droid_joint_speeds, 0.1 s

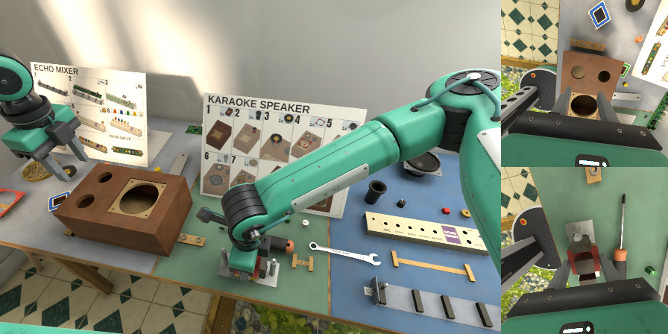R joints 94 9 -112 122 -98 70 32, 342 19 49, 1 0 -100, 99 -14 1, 57. L joints 96 79 -87 119 96 -97 -58, 448 407 226, 1 0 -100, 99 -14 1, 50. Torso joints 585. Base. Camera 119 -8 599, 69 6 -73, 8 -100 -1

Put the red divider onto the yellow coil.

[0.01, -0.07, 0.00, -0.04, 0.05, 0.06, 0.01, 0.31, -0.08, 0.11, -0.01, -0.13, -0.10, 0.05, -0.60, 0.52, -0.001, 0.000, 0.000, 0.00]
